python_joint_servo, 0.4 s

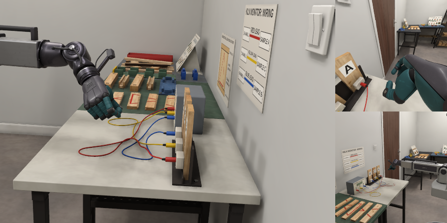R joints -1 91 130 -39 -52 107, 819 -69 167, 63 12 -76, 20 -98 1, 6, tips 17 30 104, 18 66 105, 6 36 86, -8 31 78, -18 32 70. Torso joints 604. Base. Camera 1091 -991 467, -15 95 -28, 98 17 6
arm.servo_j([-0.019, 1.580, 0.130, -0.686, -0.916, 1.870])
arm.gripper.move(0.006)
arm.move_thumb(0.017, 0.030, 0.104)
arm.move_index(0.018, 0.066, 0.105)
arm.move_middle(0.006, 0.036, 0.086)
arm.move_ring(-0.008, 0.031, 0.078)
arm.move_little(-0.018, 0.032, 0.070)
torso.move(0.604)
base.move(0.000, 0.000, 0.000)

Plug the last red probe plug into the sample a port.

arm.servo_j([-0.016, 1.588, 0.123, -0.678, -0.915, 1.866])
arm.move_middle(0.006, 0.036, 0.087)
arm.move_ring(-0.008, 0.031, 0.077)
arm.move_little(-0.018, 0.032, 0.071)
